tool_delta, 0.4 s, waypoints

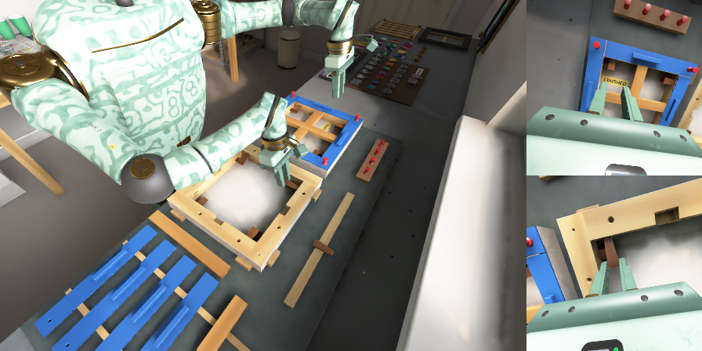R 63 515 429, 21 97 -15, -58 0 -82, 19. L 246 398 702, 18 98 -12, -57 0 -82, 26. Base. Camera 562, 1 76 65, 100 -1 0

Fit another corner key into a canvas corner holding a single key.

R510500502500500500481 L500500500 B500500500
